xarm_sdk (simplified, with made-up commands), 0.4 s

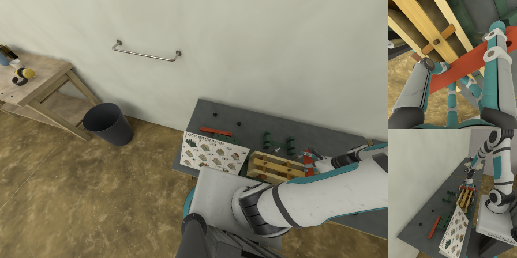R 332 -345 234, 0 1 -100, -2 -100 -1, 28, tips 0 -23 145, 100 -33 140, 13 18 145, -13 18 145, -89 -29 145. Base. Camera 6 204 950, 48 15 -86, 29 -96 0
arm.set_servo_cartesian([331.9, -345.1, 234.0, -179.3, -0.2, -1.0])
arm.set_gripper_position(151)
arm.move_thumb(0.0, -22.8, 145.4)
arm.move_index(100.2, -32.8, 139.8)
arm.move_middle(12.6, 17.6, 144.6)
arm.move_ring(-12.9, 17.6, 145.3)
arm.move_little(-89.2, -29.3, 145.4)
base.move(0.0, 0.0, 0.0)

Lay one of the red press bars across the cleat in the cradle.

arm.set_servo_cartesian([332.4, -344.7, 231.2, -179.5, 0.3, -1.0])
arm.set_gripper_position(73)
arm.move_thumb(0.0, 6.2, 126.3)
arm.move_index(100.4, -32.6, 139.8)
arm.move_middle(11.5, -5.4, 132.6)
arm.move_ring(-10.9, -6.4, 133.2)
arm.move_little(-89.1, -29.3, 145.5)
